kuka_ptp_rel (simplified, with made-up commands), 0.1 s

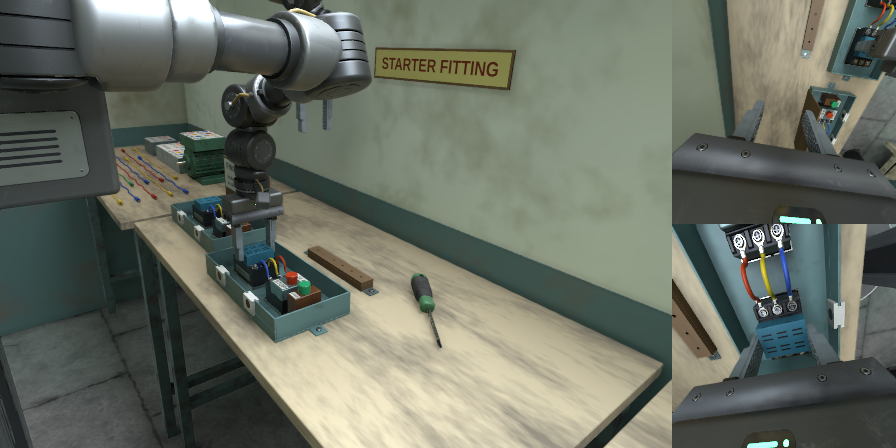R joints 87 -12 -113 96 -69 -5 103, 383 55 885, 0 0 -100, -100 -7 0, 59. L joints 115 16 -119 82 -71 26 65, 592 179 1103, 0 0 -100, -100 0 0, 54. Torso joints 804. Camera 73 -736 1272, 50 78 -36, 85 -53 2

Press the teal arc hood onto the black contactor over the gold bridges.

R: PTP_REL {A1 0.03, A2 -0.03, A3 0.03, A4 0.03, A5 -0.04, A6 0.02, A7 0.06}
R: GRIP(48.8)
L: PTP_REL {A1 0.04, A2 0.06, A3 0.02, A4 0.08, A5 -0.01, A6 0.00, A7 0.02}
